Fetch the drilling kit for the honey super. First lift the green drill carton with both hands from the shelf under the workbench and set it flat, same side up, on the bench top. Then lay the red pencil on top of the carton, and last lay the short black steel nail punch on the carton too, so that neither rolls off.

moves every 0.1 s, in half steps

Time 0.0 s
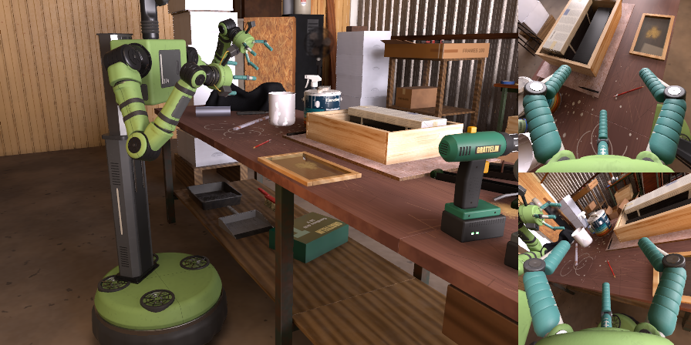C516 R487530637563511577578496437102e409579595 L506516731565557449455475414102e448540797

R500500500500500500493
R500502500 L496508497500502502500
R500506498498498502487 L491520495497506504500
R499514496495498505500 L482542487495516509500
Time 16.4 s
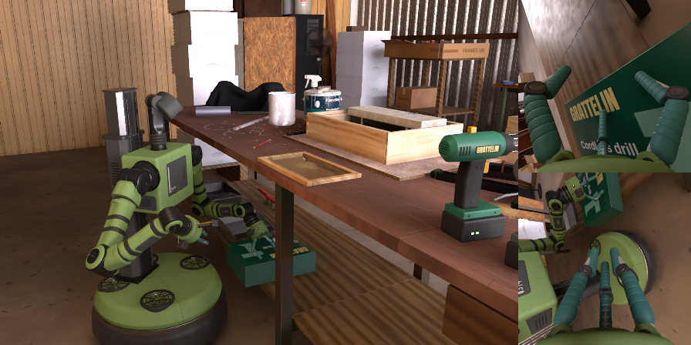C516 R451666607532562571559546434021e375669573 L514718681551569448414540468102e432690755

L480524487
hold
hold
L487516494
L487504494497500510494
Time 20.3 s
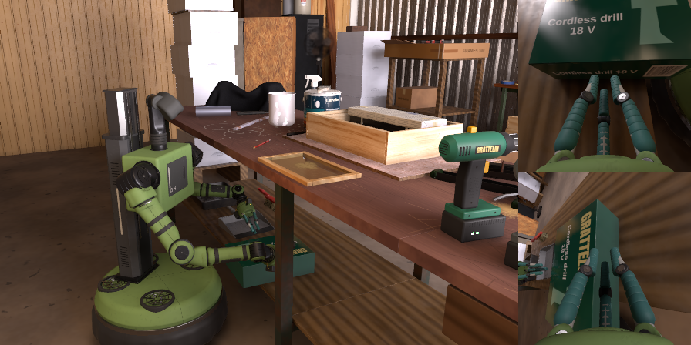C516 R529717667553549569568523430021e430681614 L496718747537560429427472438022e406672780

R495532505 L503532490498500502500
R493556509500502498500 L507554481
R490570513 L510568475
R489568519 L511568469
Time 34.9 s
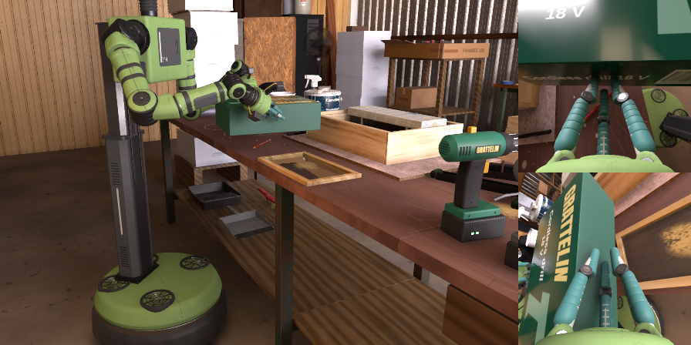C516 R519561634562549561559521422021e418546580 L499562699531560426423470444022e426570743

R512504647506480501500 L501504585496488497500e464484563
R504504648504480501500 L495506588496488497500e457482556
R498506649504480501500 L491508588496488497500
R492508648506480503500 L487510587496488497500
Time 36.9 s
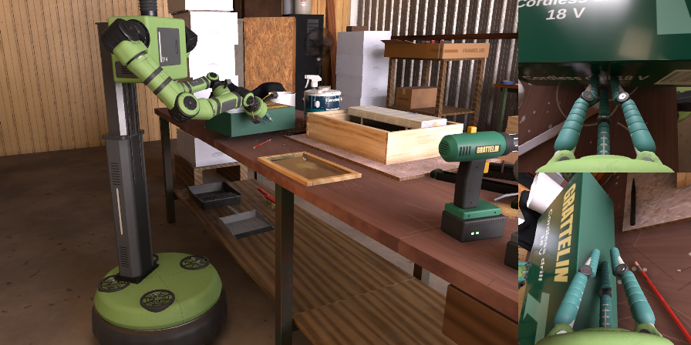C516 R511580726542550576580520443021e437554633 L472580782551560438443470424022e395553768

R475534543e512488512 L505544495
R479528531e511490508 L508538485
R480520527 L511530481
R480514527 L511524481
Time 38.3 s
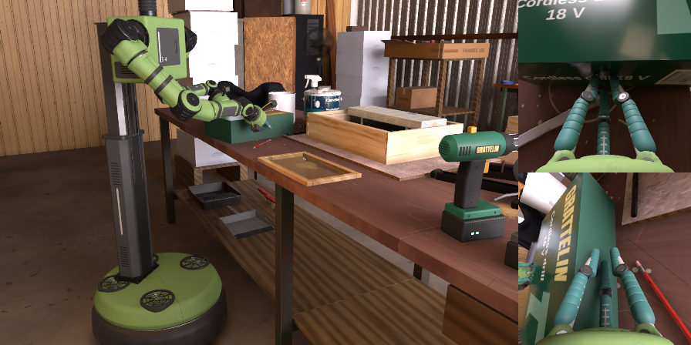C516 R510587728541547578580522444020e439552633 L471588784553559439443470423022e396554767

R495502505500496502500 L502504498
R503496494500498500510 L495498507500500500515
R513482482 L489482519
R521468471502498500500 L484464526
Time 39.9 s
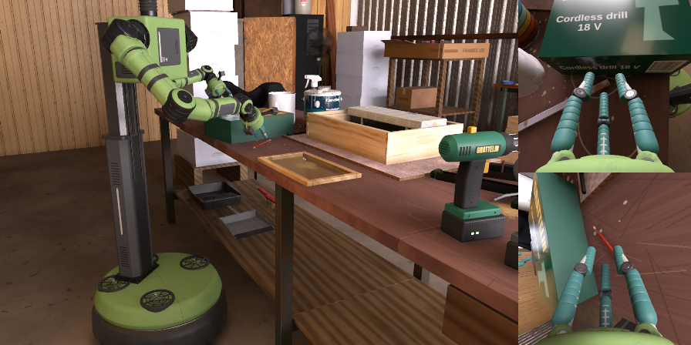C516 R503589696532563571566539436032e437548604 L465570798553559440444471422038e392543778

R489500492
R494500497
hold
hold
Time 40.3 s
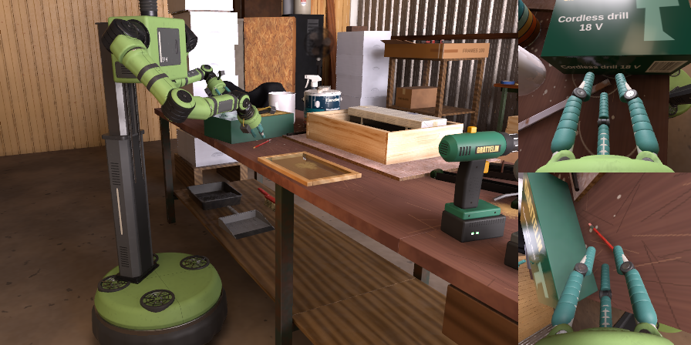C516 R502589695533566567563537432032e437548604 L465570798553559440444471422038e392543778

hold
R503508507
R506516513
R509528522
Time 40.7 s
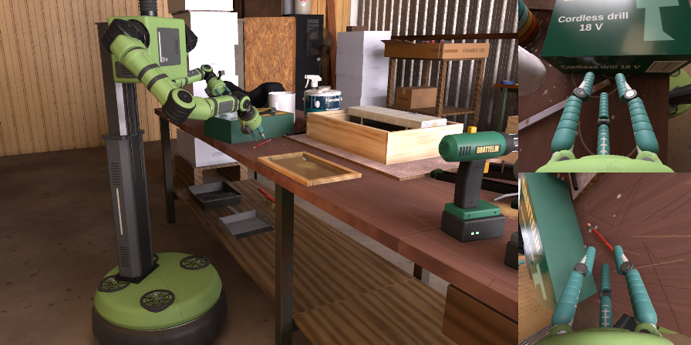C516 R502590696532567567563537432032e438548605 L465570798553559440444471422038e392543778

R510536526502500498500
R510540528
R510538526
R509532520
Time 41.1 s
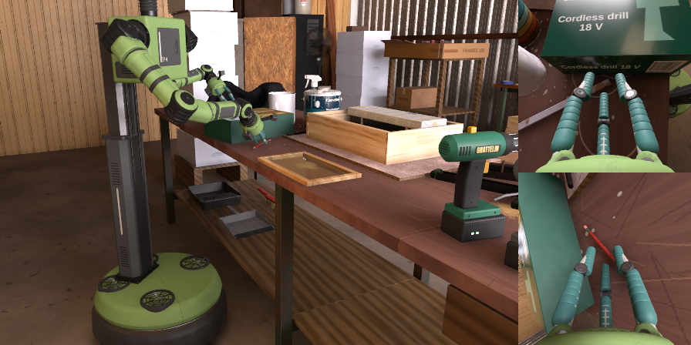C516 R504597700533566568564538433032e438550610 L465570798553559440444471422038e392543778

R508524513
R505518509
R503520509
R502522510
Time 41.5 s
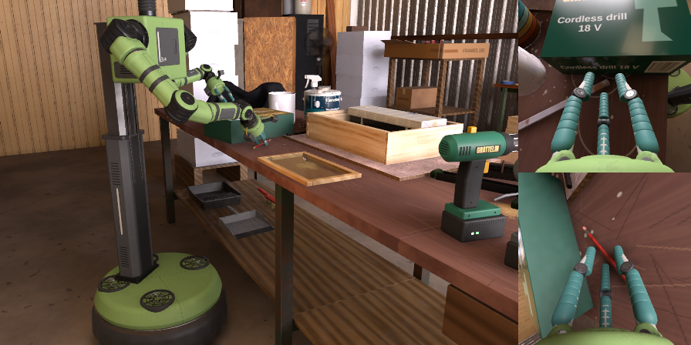C516 R505598701533565568564538433032e439550613 L464570798554559440444471422038e392543778

R502524510500502500490
R502524510500502500490
R505522509498502500471
hold
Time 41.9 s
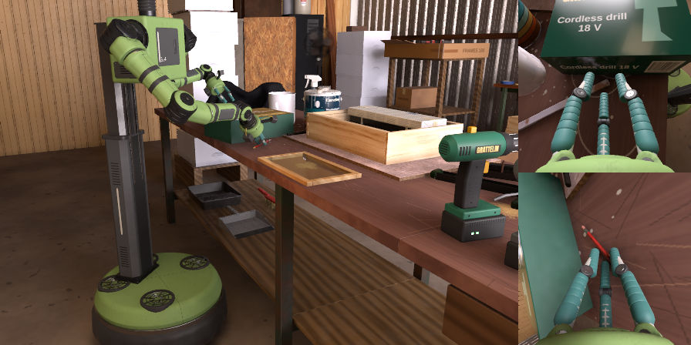C516 R504599701533565568564538433012e438551613 L464570798554559440444471422038e392543778

hold
R507516505500500500500
R502518502
R500512500
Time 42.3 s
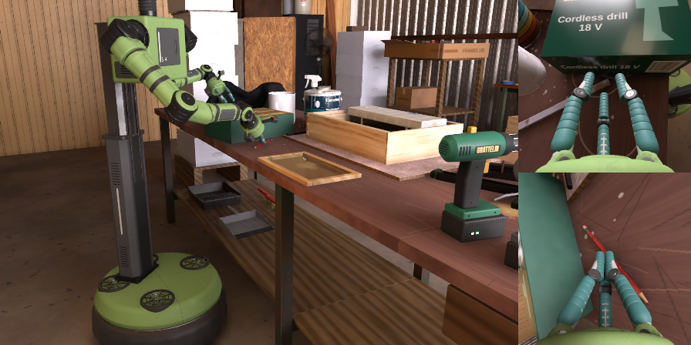C516 R505598702534564569564538433002e438551613 L465570798553559440444471422038e392543778

R498504500
R498490498
R497474493
R497458491
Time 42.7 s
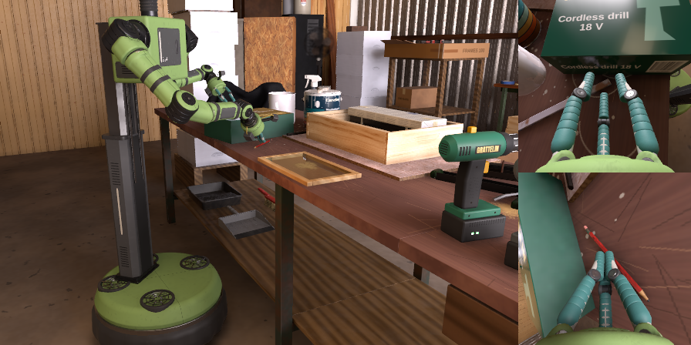C516 R505596702533565568564538433002e438550612 L465570799553559440444471422038e392543778

R495452491
R497460493 L498500500
R498474498
R500486500
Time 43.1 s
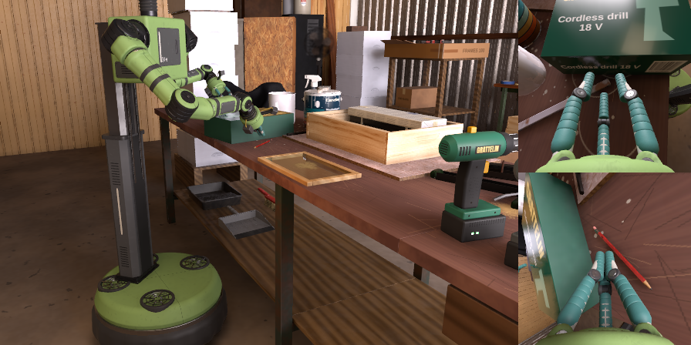C516 R504590701533565568564538433002e439549610 L465570798553559440444471422038e392543778

hold
hold
hold
R500500500500500500527
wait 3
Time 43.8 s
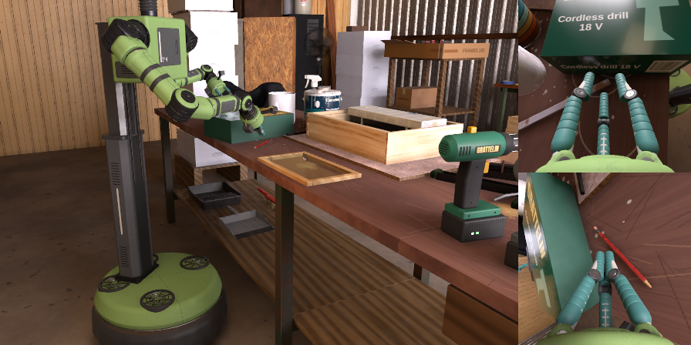C516 R504589701533565568564538433002e439549609 L465570798553559440444471422038e392543778

hold
hold
hold
hold
R500504500
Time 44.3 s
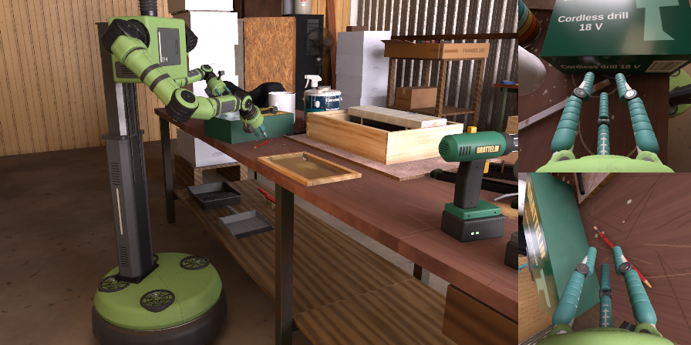C516 R504589701533565568564538433029e439549609 L465570798553559440444471422038e392543778

R502514502
R503528505
R505542507
R507550509
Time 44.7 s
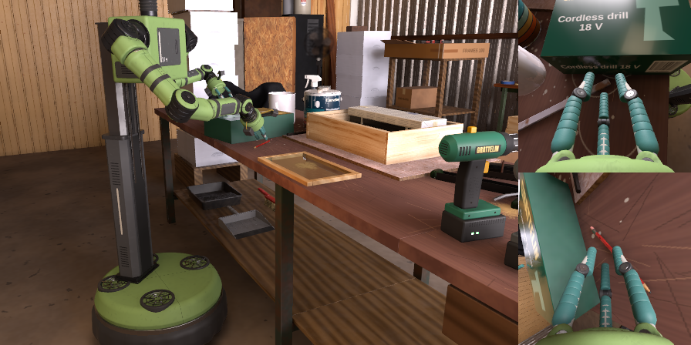C516 R505593701533565568564538433029e439549611 L465570798553559440444471422038e392543778

R506546511
R506536511
R505524509
R504524511
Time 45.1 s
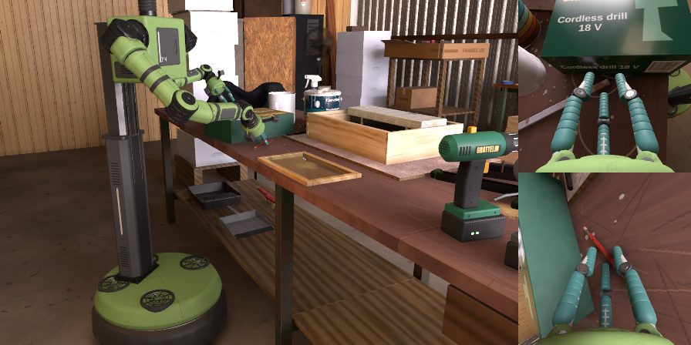C516 R506598702534565569564538433029e439550614 L464569798554559440444471422038e392543778

R504526511
R504528511498500502490
R504528511498500502490
R504528511498500502490
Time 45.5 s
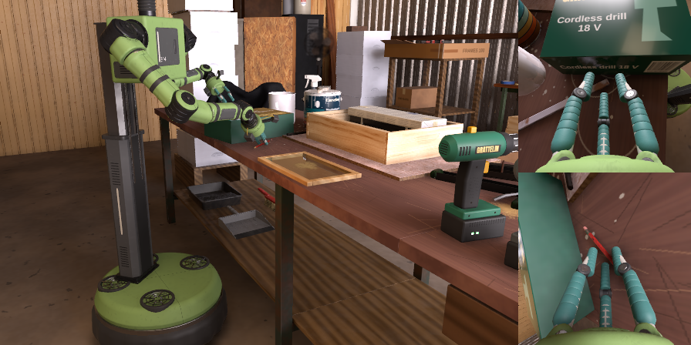C516 R506598702533565568564538433020e439550615 L464570798554559440444472422038e392543778

R505504505500500502490
R505504505500500500491
R503500505500500500495
R502500500500500500495
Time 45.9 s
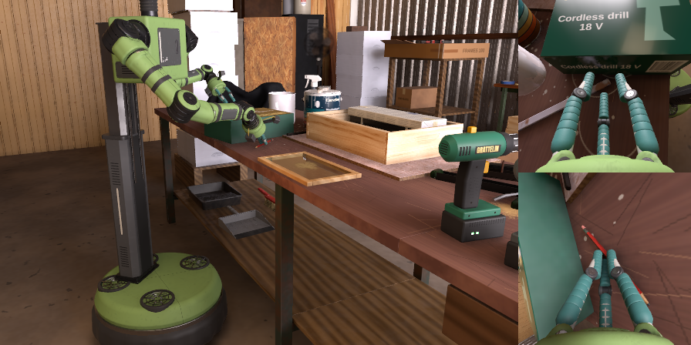C516 R506599703533565568564538433008e439550614 L465570799553559440444471422038e392543778

R498498498500500500500
hold
R500494500
R500490500
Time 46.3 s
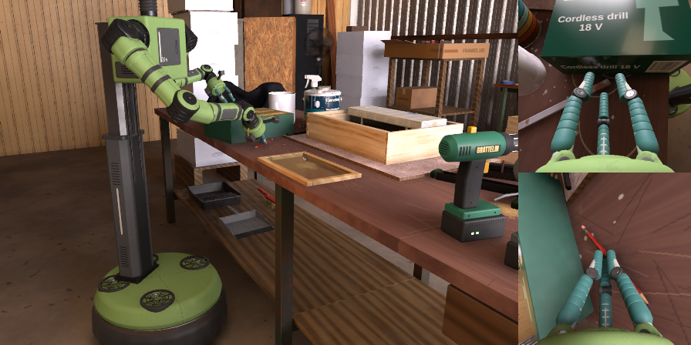C516 R506599703533565568564538433008e439550614 L465570798553559440444471422038e392543778

R498480498
R497472495
R497466495
R497462495
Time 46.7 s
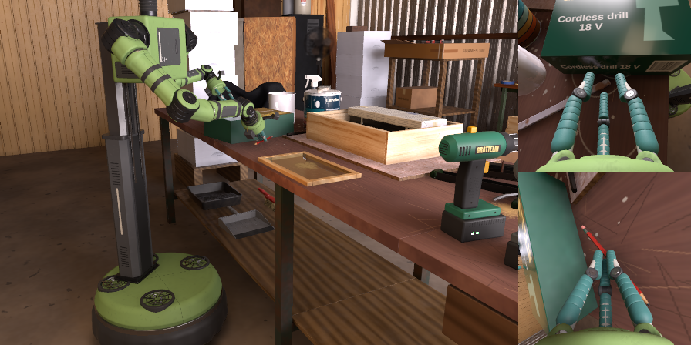C516 R506594702533565568564538433008e439549613 L465570798553559440444471422038e392543778

R498466498
R498474498500500498500
R498484500
hold
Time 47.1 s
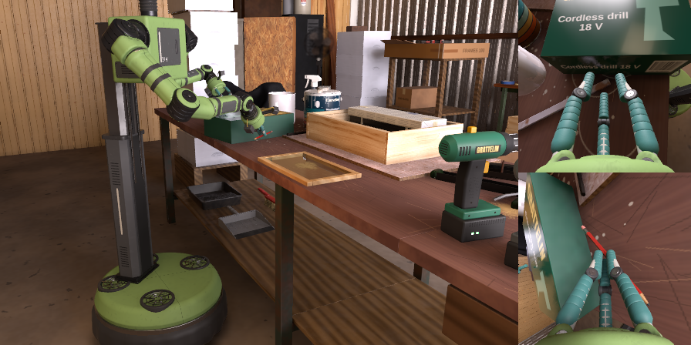C516 R505590702533565568564538433008e440548611 L465570798553559440444471422038e392543778

hold
hold
R504488499500494502500
R510470498501490504500
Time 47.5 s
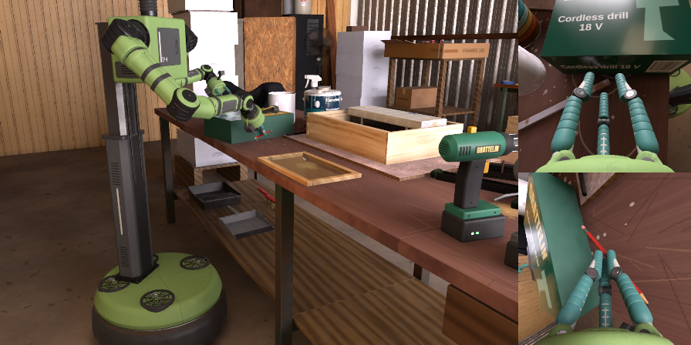C516 R506588702532565569565538434008e440548610 L465570798553559440444471422038e392543778

R516442500501482506500
R515420508501476508500
R504406525500476510500
R487406545498480510500
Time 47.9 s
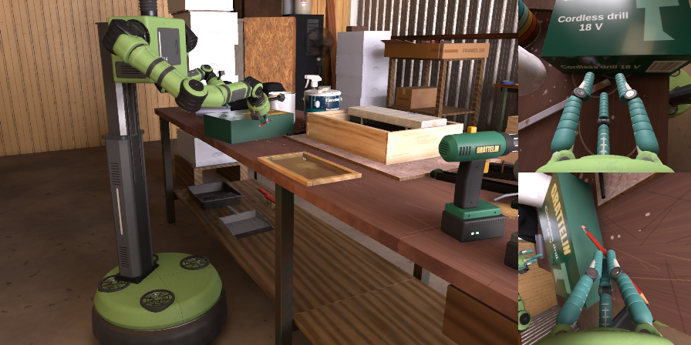C516 R507575704520566573571542443008e447541611 L465570798553559440444471422038e392543778

R465420568495486509500
R449438581
R436458589493498503500
R429476592494500499500
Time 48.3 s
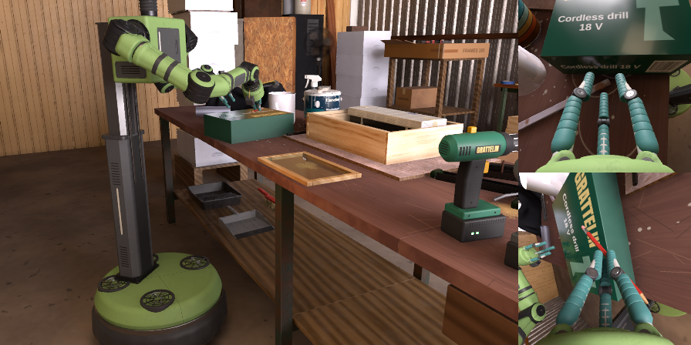C516 R499565717514569571572542444008e452535618 L465570798553559440444471422038e392543778

R423490592496500497500
R422506589501498494500
R423522579505492493500
R431534568507488491500
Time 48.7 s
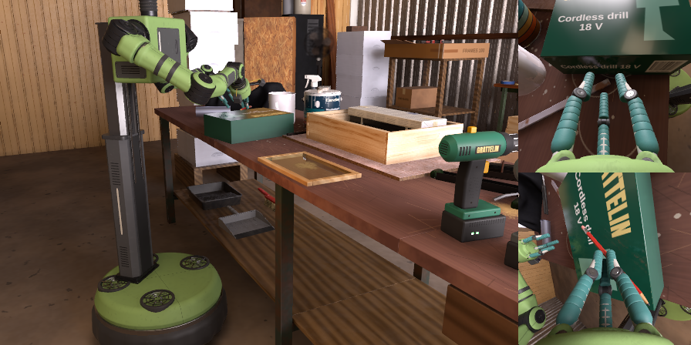C516 R486566732515568571574540446008e452537626 L465570798553559440444471422038e392543778

R448542547507488491500
R465546529507490493500
R482540513
R493532505502496498500
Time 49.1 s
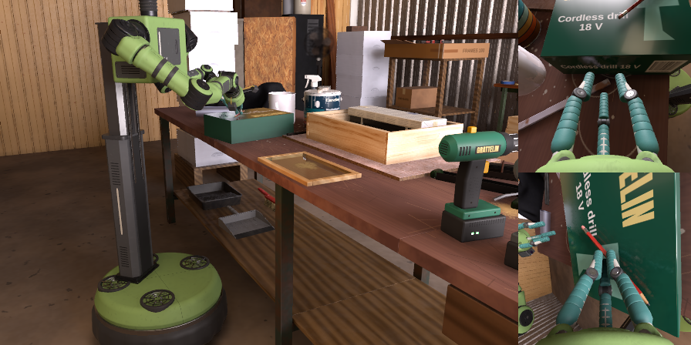C516 R480573738514565575579539452008e449542630 L465570798553559440444471422038e392543778

R498520500
R500514498
hold
hold
hold
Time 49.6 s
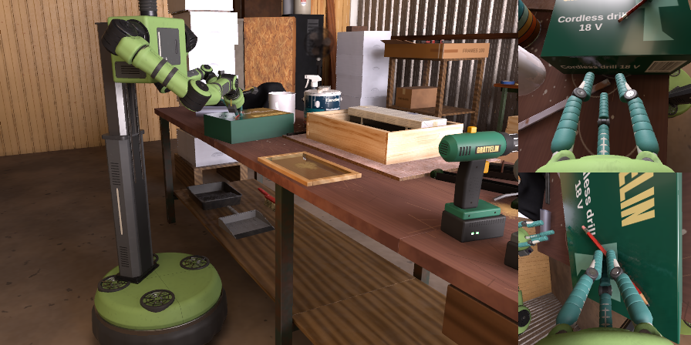C516 R480574738514564575579539453008e448543629 L465570798553559440444471422038e392543778

R500508498498500502511
R500506498498500502512
R500504500
R502500498
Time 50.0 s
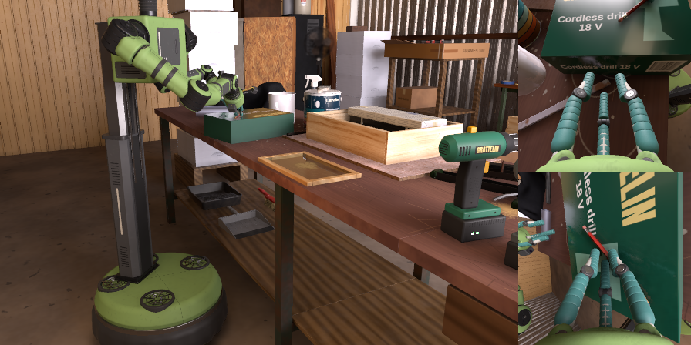C516 R480574738513564575579539453018e448543629 L465570798553559440444471422038e392543778

R501490496
R501480492500500500505
R498464488 L505496495
R497454481500500500506 L512490486502500500500
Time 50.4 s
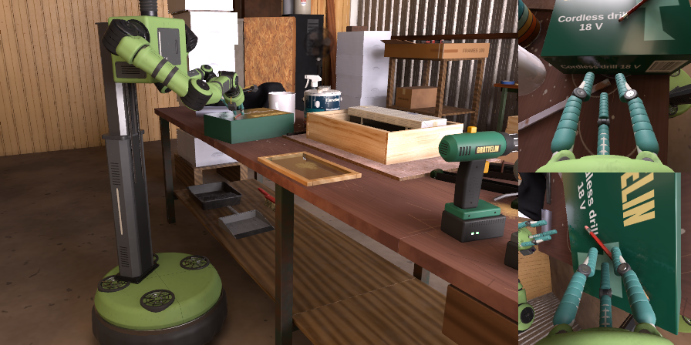C516 R480571737513564575579539453025e449542628 L465570798553559440444471422038e392543778

R493452481500500500500 L529478470504498501500
R493456483500500500506 L545466454
R490462486 L562452437506496501500
R490466488 L574442426508496501500
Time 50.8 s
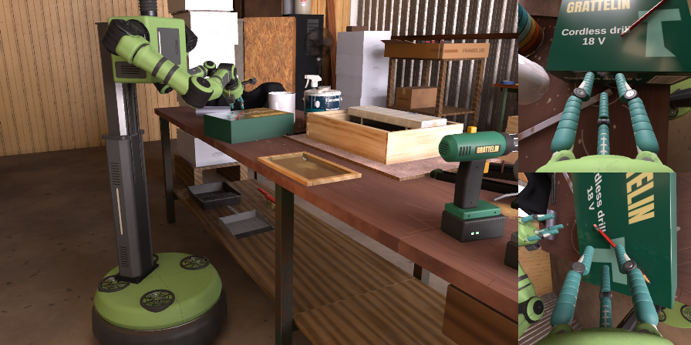C516 R478563734514565575579538453037e450540625 L472565792554561442446473421038e392544777

R489468490502500500500 L581438419508496501500
R489468490 L583436418508496499500
R487468490 L584438416508494499500
R487466490 L584438416510492500500e552498528
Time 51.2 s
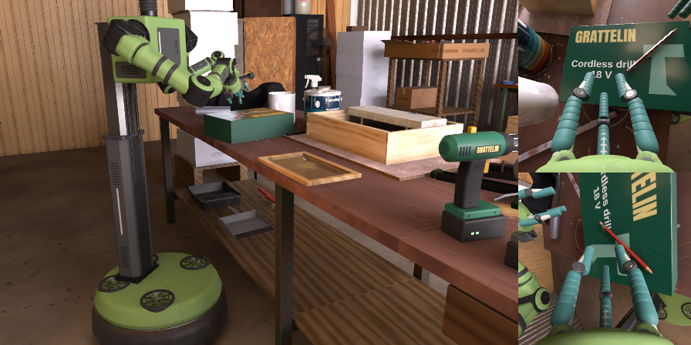C516 R477558732514564576579539453037e451538623 L484556779554564446448476418038e396544780

R486466488500498500500 L586438416510492500500
R486464488 L585440418510492500500
R486462488 L587442418510490500500
R486460488502500498500 L587442418510488500500
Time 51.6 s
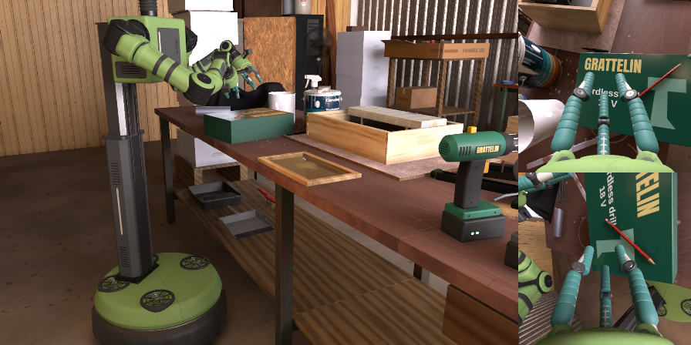C516 R474551730513564576579539453037e452536621 L501544763557568454452482414038e409541787

R484456487 L588444416512486498500
R482454485 L590446416514486498500
R478448483 L592450417516482498500
R479446481502498500500 L591456421519478497500
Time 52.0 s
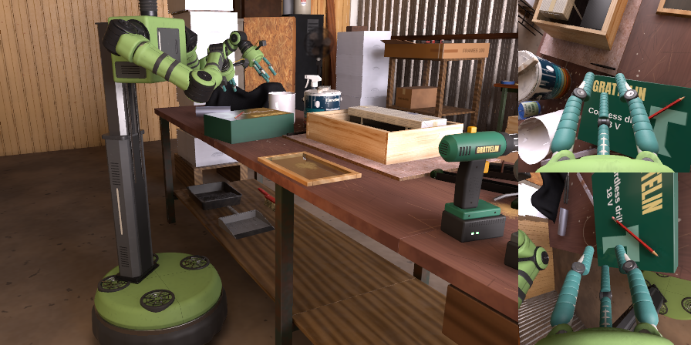C516 R471543727514563576580539454037e453534620 L516535748560572465460489409038e429531796

R479442481 L586466428519476497500
R476440482 L579472435521474497500
R476438482 L571482446520472499500
R474438482502500498500 L563494459522470499500
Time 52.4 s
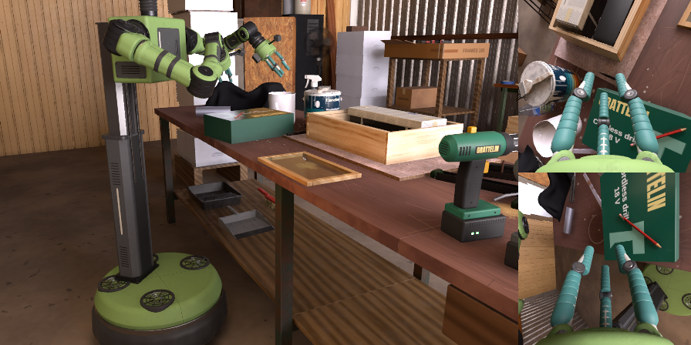C516 R468534724513562577580539454037e455530618 L528530737564574480472499404038e451505799

R477440480 L555506470522468499500e598304442
R475438478 L545518481524464502500
R475436478502498500500 L536528489526462502500
R475438480 L522542499526462504500
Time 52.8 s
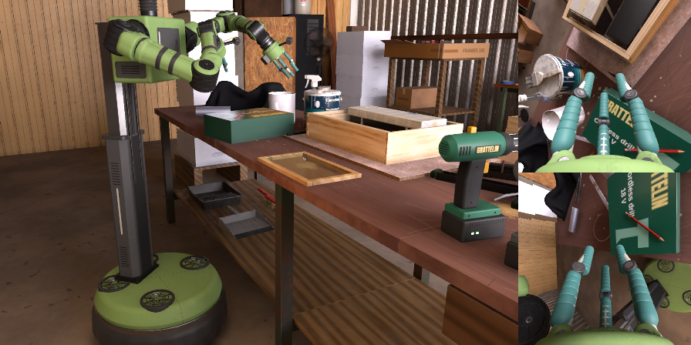C516 R463522720514561578580539455037e458525617 L538532732565576507494515401038e468474788

R476440482 L513550508525464506500
R480446485502500498500 L504552517523464508500
R482452487 L497550520519468507500
R487466490 L493540517516476504500
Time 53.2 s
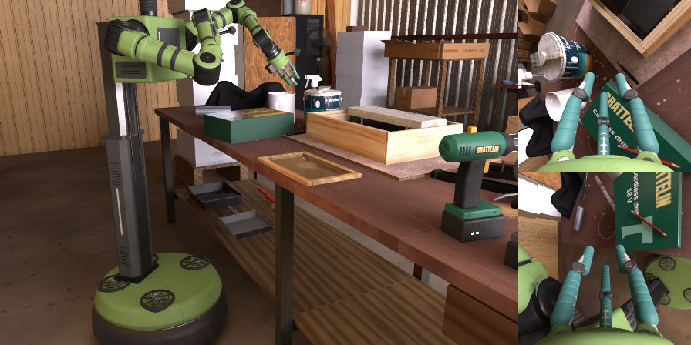C516 R459513717514560579581539455037e460520617 L539541734558575531514529405038e479466772

R491476493 L494528513510484503500
L497514508
hold
hold
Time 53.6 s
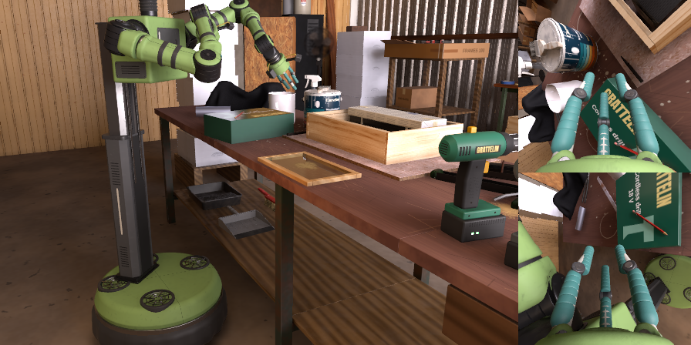C516 R458510716514560579581539456037e460518617 L539544736554575538520533408038e482466768

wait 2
R500502500 L500502500
R500508500e500506498 L500510500e502510500
R500520500e500518498 L500522500e502524500
R500536500e500534498 L500536500e502538500
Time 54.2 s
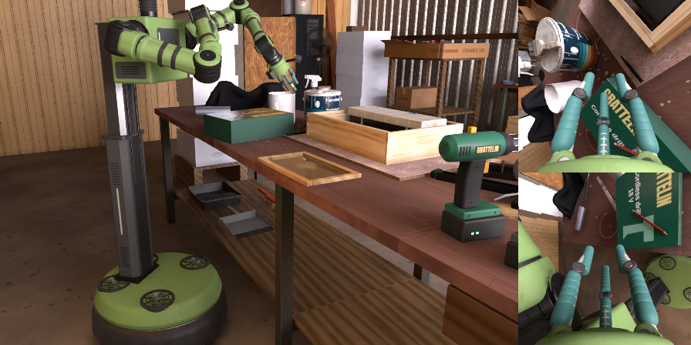C516 R458511716514560579581539456037e460519617 L539546736554575538520533408038e482468768

R500550500e498548498 L502550500e502548498
R500560500e496556497 L502558500e505552497
R500554500e498552498 L500554500e503550496
R500554500e498552498 L500552500e503550496
